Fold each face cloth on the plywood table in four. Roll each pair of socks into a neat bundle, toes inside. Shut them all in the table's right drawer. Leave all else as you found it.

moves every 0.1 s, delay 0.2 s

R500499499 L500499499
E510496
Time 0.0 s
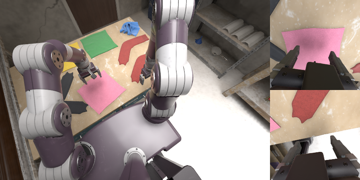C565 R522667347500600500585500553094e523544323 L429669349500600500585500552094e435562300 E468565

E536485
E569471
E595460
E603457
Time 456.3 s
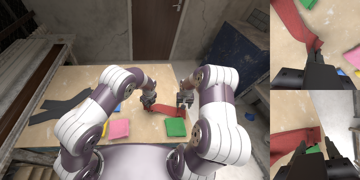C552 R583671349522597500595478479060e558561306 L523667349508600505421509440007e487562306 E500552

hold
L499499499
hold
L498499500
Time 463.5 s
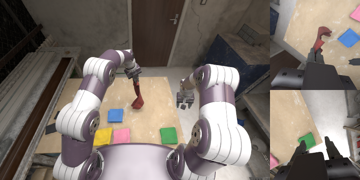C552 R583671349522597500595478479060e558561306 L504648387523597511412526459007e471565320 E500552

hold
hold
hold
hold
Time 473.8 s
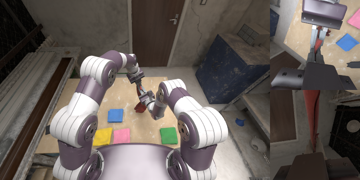C552 R508654380458500591412526459010e535586315 L508648377524597511412526460018e473560314 E500552

hold
hold
hold
hold
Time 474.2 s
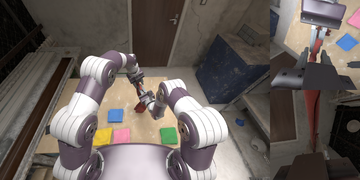C552 R508653380458500591412526459010e535586315 L508649377524597511412526460040e473560314 E500552

hold
L499490498
L498481497
L495475496
L491474495
L487483494499498498500
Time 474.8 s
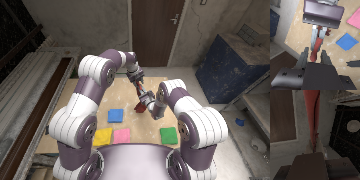C552 R508654380458500591412526459010e535586315 L507645377524597511412526460040e472558312 E500552

L483495494498496497500
L477501494498495497500
L471502493498495497500
L467503492498496497500
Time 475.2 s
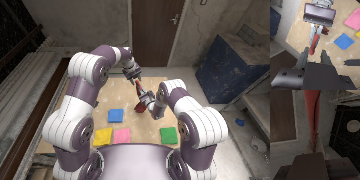C552 R508653380458500591412526459010e535586315 L502638375526596511414528457040e468553309 E500552

L464503491497496497500
L463504491497495497500
L464504492498495497500
L466505491498495497500
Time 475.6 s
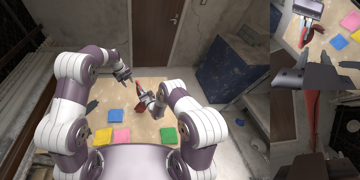C552 R508653380458500591412526459010e535586315 L488639372530595509419530450040e460551307 E500552

L467504492497494497500
L469506491496494498500
L470507491496494498500
L470507491496493498500
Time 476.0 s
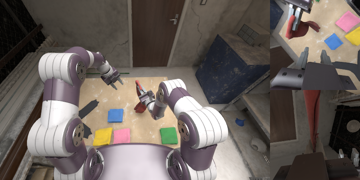C552 R508653380458500591412526459010e535586315 L473641370534593509425533443040e453551306 E500552

L471507491496493499500
L477506492497495499500
L484504494498496499500
L492502497
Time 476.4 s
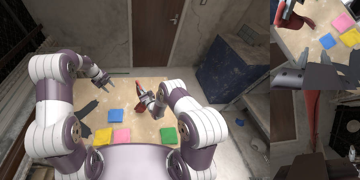C552 R508653380458500591412526459010e535586315 L460645366537593507432532434040e446551306 E500552

hold
hold
hold
hold
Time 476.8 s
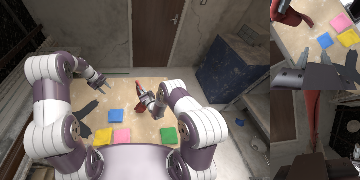C552 R508653380458500591412526459010e535586315 L455646365538592506435531431040e444552306 E500552

hold
L501499498
L502499498
hold
hold
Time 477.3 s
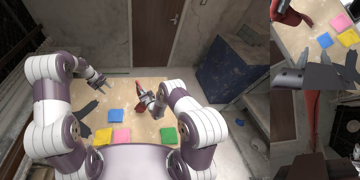C552 R508653380458500591412526459010e535586315 L456646365537593506435531431040e444552306 E500552

hold
L500499499
R501499498502501497500
R501499498504500491500
R500499499507500485500
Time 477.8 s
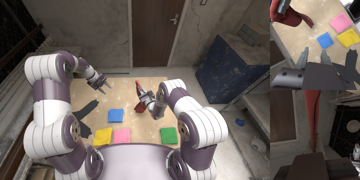C552 R508653380458500591413526459010e535586315 L456646365537593506435531431040e444552306 E500552

R500499499511500478500
R501499499513500474500
R501499499513500473500
R500499499512500473500
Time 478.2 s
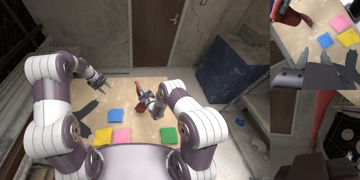C552 R508653380458500591423553465010e535586314 L456646365537593506435531431040e444552306 E500552

R500499499512500473500
R501499499513500473500
R501499499513499473500
R500499499513499472500
